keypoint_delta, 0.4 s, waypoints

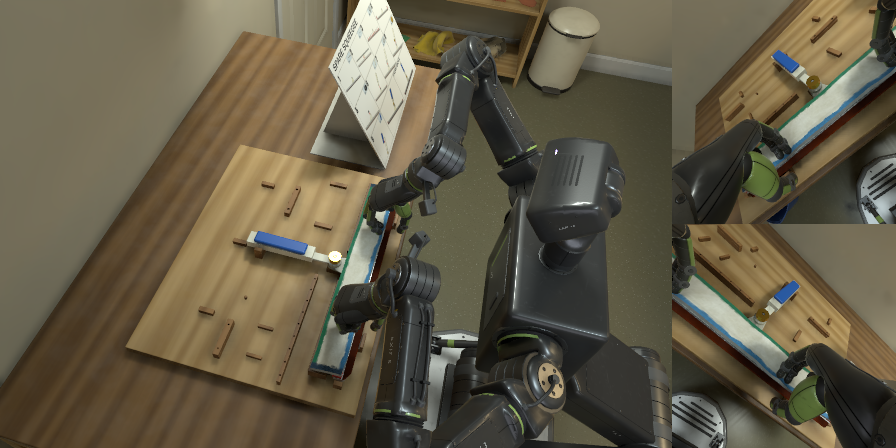R 146 884 671, 16 99 -4, -97 17 19, 28, tips 15 25 124, 24 68 125, 6 68 125, -10 40 66, -21 39 59. L 83 884 451, 17 98 -7, 92 -18 -36, 28, tips 15 -26 124, 23 -68 125, 6 -68 125, -10 -40 66, -22 -39 60. Base. Camera 945, 3 79 61, 100 -4 0

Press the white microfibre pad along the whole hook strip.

R505492520506499499498501501t500500500i500501500m500500501r500500501l500500500 L504492520500500500500500500t500500500i500499500m500500500r500501500l500500501 B500500500
